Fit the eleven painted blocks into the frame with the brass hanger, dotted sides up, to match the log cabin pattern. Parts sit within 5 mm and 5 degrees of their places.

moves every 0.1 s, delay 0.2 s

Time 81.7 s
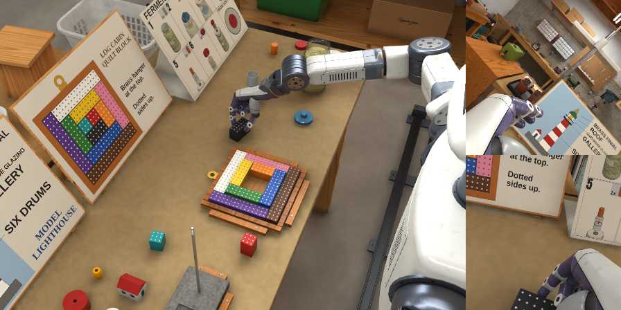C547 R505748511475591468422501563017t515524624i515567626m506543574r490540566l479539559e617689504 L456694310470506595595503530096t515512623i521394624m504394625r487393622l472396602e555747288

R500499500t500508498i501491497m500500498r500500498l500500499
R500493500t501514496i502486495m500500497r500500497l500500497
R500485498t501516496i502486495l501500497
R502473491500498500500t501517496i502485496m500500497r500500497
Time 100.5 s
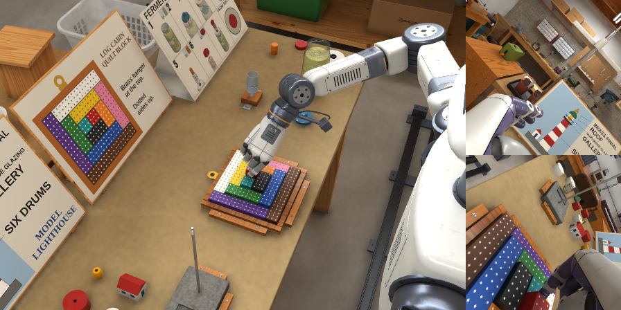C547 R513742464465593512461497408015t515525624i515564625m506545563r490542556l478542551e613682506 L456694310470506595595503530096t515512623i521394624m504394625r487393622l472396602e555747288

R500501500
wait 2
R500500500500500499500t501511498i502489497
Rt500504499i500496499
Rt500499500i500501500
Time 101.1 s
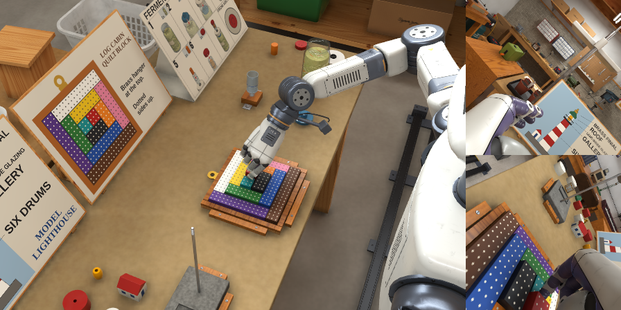C547 R513743464464593512461497408015t515525624i515564625m506545563r490542556l478542551e612682506 L456694310470506595595503530096t515512623i521394624m504394625r487393622l472396602e555747288

R500499500t500497500i500503500
R500494500t500495500i500505500
R500487500t500483500i500519500m500499505r500500503l500499501
R500475501t500475500i500528500m500499506r500499503l501498505
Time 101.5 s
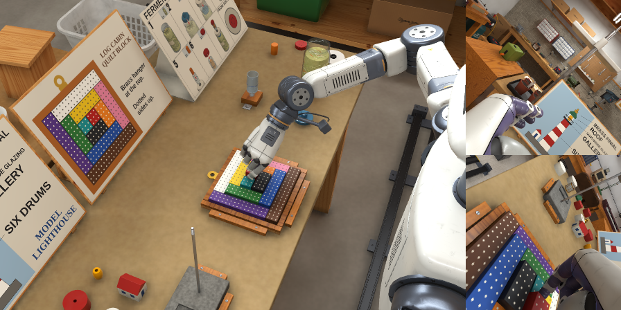C547 R513743464465593512461497408018t515523624i515566626m506545563r490542556l478542551e612682506 L456694310470506595595503530096t515512623i521394624m504394625r487393622l472396602e555747288

R500465502t500481500i500523500m500501507r500498507l500499504
R500457503m500500506r500500504l500499503
R500454504m500500505r500500503l500500502
R501453508m500499504r500500502
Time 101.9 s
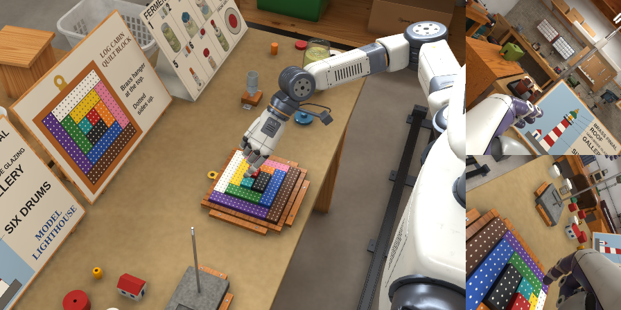C547 R513734464465593512461497408052t515502625i515592626m506544568r490541560l478540555e613680506 L456694310470506595595503530096t515512623i521394624m504394625r487393622l472396602e555747288

R501455514r500500502l501500502
R502468525r500500502
R503484533r500500502l500500502
R503499529l500500502
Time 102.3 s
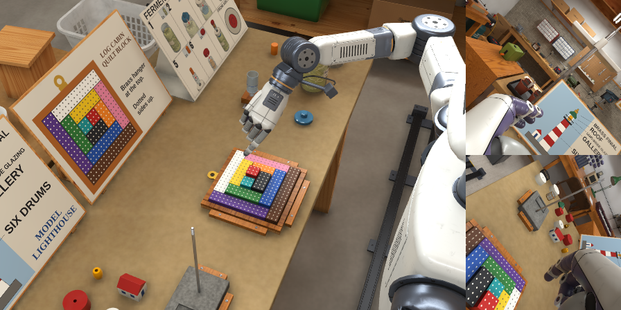C547 R513713469465593512461497408055t515499624i515595626m506544574r490541564l478540557e615675506 L456694310470506595595503530096t515512623i521394624m504394625r487393622l472396602e555747288

R502506518
R501505508r500499501
hold
Rl501499500
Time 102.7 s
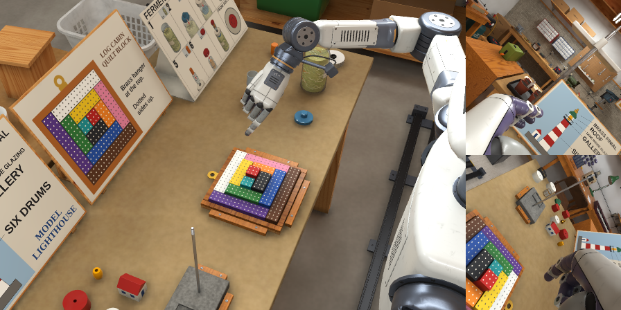C547 R514712478465593511461497408055t515499624i515595626m506544574r490541565l478540559e617674506 L456694310470506595595503530096t515512623i521394624m504394625r487393622l472396602e555747288

hold
hold
hold
hold
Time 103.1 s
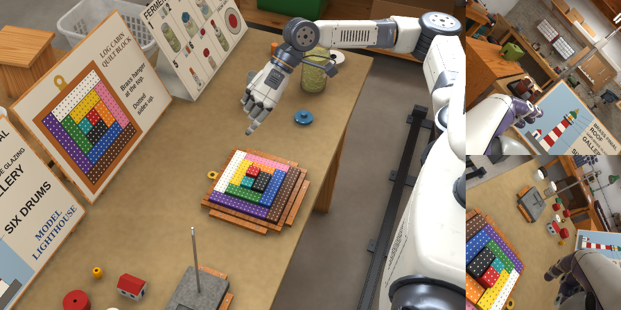C547 R514713479465593512461497408055t515499624i515595626m506544574r490540566l479539559e617674506 L456694310470506595595503530096t515512623i521394624m504394625r487393622l472396602e555747288

hold
hold
hold
hold
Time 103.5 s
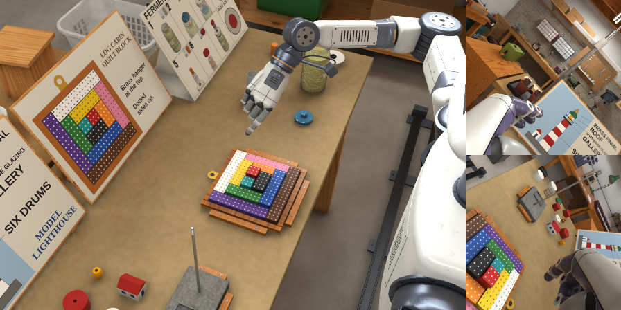C547 R514713479465593512461497408055t515499624i515595626m506544574r490540566l479539559e617674506 L456694310470506595595503530096t515512623i521394624m504394625r487393622l472396602e555747288

hold
hold
hold
hold
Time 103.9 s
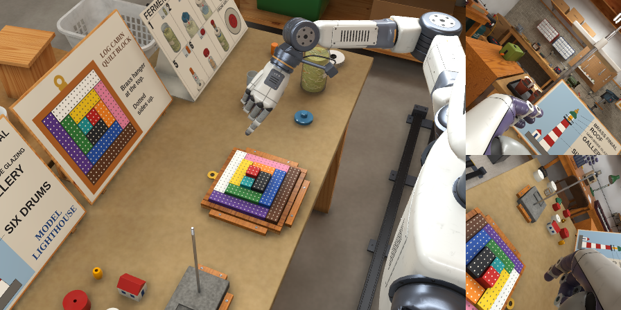C547 R514713479465593512461497408055t515499624i515595626m506544574r490540566l479539559e617674506 L456694310470506595595503530096t515512623i521394624m504394625r487393622l472396602e555747288

done
